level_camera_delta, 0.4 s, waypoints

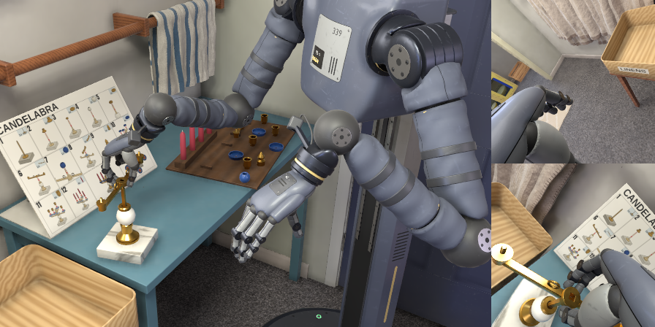R -280 680 1101, 0 100 0, -97 1 25, 21, tips 15 27 124, 24 63 125, 5 64 125, -10 43 56, -22 42 51. L 54 570 741, 0 100 0, 92 0 40, 96, tips 15 12 123, 21 -106 124, 4 -106 125, -13 -107 122, -28 -104 102. Base. Camera 882, 1 49 87, 100 -3 0

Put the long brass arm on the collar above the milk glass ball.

R501513500500500500486t502527491i498486496m500487494r500500500l500500500 L500500500 B500500500
